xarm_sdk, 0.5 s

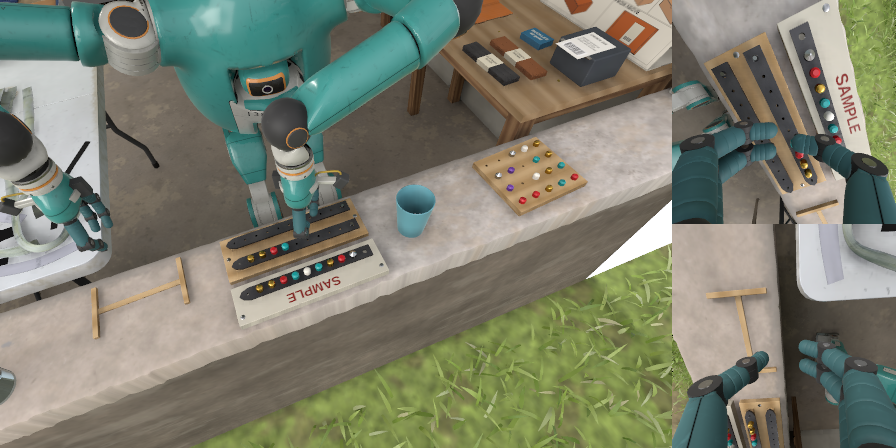R 381 -398 122, -1 1 -100, -100 0 1, 33, tips 0 -25 145, 12 24 146, -12 24 147. L 481 -33 93, 0 0 -100, 90 -44 0, 14, tips 0 16 129, 12 -14 131, -12 -15 130. Base. Camera 901 -101 679, -55 16 -82, 36 93 -5
right.set_servo_cartesian([380.7, -397.6, 122.4, 179.6, 0.8, -90.2])
right.set_gripper_position(220)
right.move_thumb(0.0, -25.4, 145.1)
right.move_index(11.5, 24.2, 146.3)
right.move_middle(-11.5, 24.4, 146.6)
left.set_servo_cartesian([480.8, -33.1, 92.6, 179.8, -0.2, 64.1])
left.set_gripper_position(92)
left.move_thumb(0.0, 16.1, 129.3)
left.move_index(11.5, -14.5, 130.6)
left.move_middle(-11.5, -14.8, 130.4)
base.move(0.0, 0.0, 0.0)

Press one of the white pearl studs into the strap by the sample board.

right.set_servo_cartesian([380.7, -397.6, 122.4, 179.6, 0.7, -90.2])
right.set_gripper_position(221)
right.move_thumb(0.0, -26.2, 145.1)
right.move_index(11.5, 23.6, 146.4)
right.move_middle(-11.5, 24.5, 146.5)
left.set_servo_cartesian([487.9, 83.3, 116.3, 180.5, -0.3, 60.8])
left.move_thumb(0.0, 15.5, 129.4)
left.move_index(11.5, -14.4, 130.7)
left.move_middle(-11.5, -15.5, 130.2)
base.move(0.1, 0.0, 0.0)
